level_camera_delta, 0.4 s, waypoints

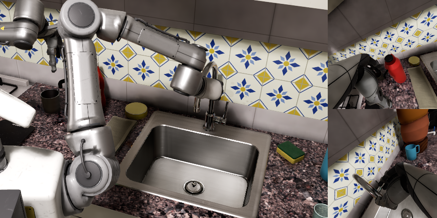R 155 683 1162, -16 56 81, 98 22 4, 28, tips 14 25 135, 25 70 135, 6 70 135, -11 68 131. L -332 612 1191, 11 99 0, 5 -1 -100, 85, tips 10 0 134, 25 -100 137, 6 -103 135, -11 -103 131. Camera 1143, 2 55 83, 100 -3 0

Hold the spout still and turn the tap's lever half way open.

R534510504492476500514t499495500i500510500m500510500r500513501 L593521495500501468475t503485500i500508498m500515500r500515500
